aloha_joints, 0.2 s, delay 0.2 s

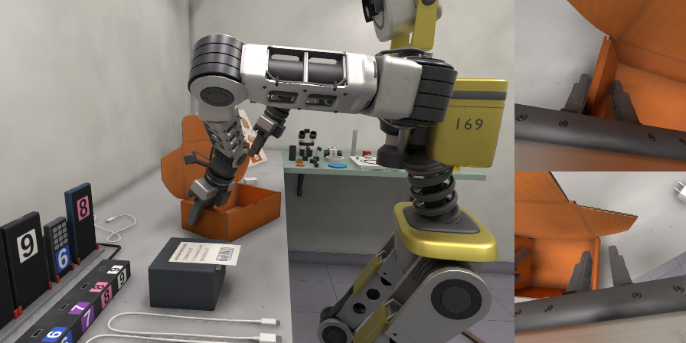R joints 85 48 -84 131 60 -96 85, 418 -168 183, 48 -10 -87, -10 -99 5, 25. L joints 97 21 -125 101 54 -48 84, 499 57 41, 47 -13 -87, -28 -96 -1, 33. Torso joints 387. Base. Camera 140 786 354, 26 -94 -23, -96 -28 2
[1.689, 0.367, -2.190, 1.770, 0.948, -0.844, 1.470, 0.30, 1.482, 0.842, -1.460, 2.292, 1.040, -1.669, 1.490, 0.23, 0.387, 0.000, 0.000, 0.000]

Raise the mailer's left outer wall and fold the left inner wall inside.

[1.688, 0.362, -2.212, 1.755, 0.937, -0.831, 1.393, 0.23, 1.492, 0.841, -1.451, 2.292, 1.055, -1.676, 1.487, 0.23, 0.382, 0.000, 0.000, 0.000]
